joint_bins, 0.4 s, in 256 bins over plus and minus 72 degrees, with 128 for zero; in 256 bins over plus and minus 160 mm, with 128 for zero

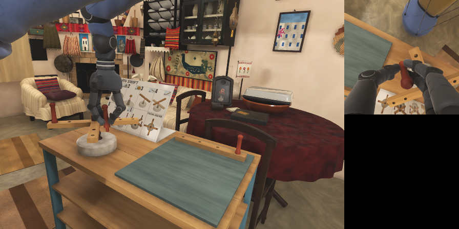R joints 120 21 -105 130 -68 20 76, 524 19 194, -1 2 -100, -55 83 2, 7, tips 0 -15 176, 15 13 178, -15 15 178. Torso joints 633. Base. Camera 188 -628 446, 69 66 -31, 70 -71 5

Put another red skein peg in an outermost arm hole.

127 124 132 133 130 127 138 0 128 128 128 128 128 128 128 128 128 128 128 128 128
